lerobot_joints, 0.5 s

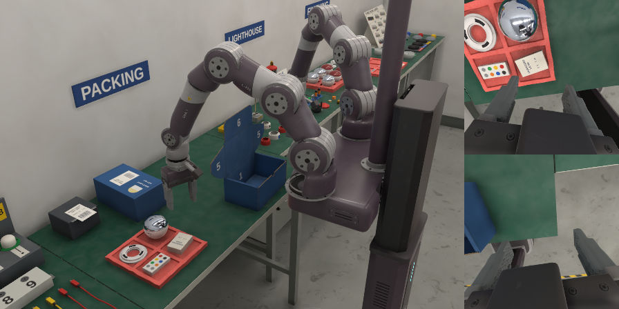R joints 30 22 27 106 0 24 -31, 364 -366 164, 1 -1 -100, 2 -100 1, 94. L joints 12 31 20 100 -1 29 -35, 443 270 164, 1 1 -100, -40 -92 -1, 68. Torso joints 774. Base. Camera -308 1108 911, 49 -73 -47, -84 -54 -3
{"right_j1.pos": 30.3, "right_j2.pos": 22.5, "right_j3.pos": 27.2, "right_j4.pos": 105.9, "right_j5.pos": -0.1, "right_j6.pos": 23.8, "right_j7.pos": -31.4, "right_grip.pos": 100, "left_j1.pos": 11.8, "left_j2.pos": 30.7, "left_j3.pos": 19.8, "left_j4.pos": 100.4, "left_j5.pos": -0.8, "left_j6.pos": 28.6, "left_j7.pos": -34.8, "left_grip.pos": 72, "t1.pos": 774.2, "forward.pos": 0.0, "left.pos": 0.0, "turn_left.pos": 0.0}

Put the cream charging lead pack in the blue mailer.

{"right_j1.pos": 30.3, "right_j2.pos": 22.5, "right_j3.pos": 27.2, "right_j4.pos": 105.9, "right_j5.pos": -0.1, "right_j6.pos": 23.8, "right_j7.pos": -31.4, "right_grip.pos": 100, "left_j1.pos": 12.4, "left_j2.pos": 31.9, "left_j3.pos": 20.4, "left_j4.pos": 99.8, "left_j5.pos": -0.8, "left_j6.pos": 27.5, "left_j7.pos": -46.4, "left_grip.pos": 72, "t1.pos": 774.2, "forward.pos": -0.1, "left.pos": -0.1, "turn_left.pos": 0.0}
